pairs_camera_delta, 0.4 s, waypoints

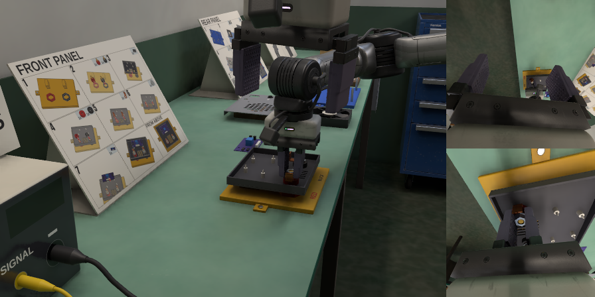R 129 38 914, 1 94 34, -94 -11 33, 16. L 71 -63 511, -1 92 39, -84 -22 50, 94. Camera 410, 0 -94 -34

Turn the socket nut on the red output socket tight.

R: position x=-4 y=+0 z=+2 rotation rx=+0.1 ry=+50.3 rz=+19.1 grip=-7 | L: position x=+0 y=+0 z=+0 rotation rx=+0.0 ry=-0.1 rz=+0.0
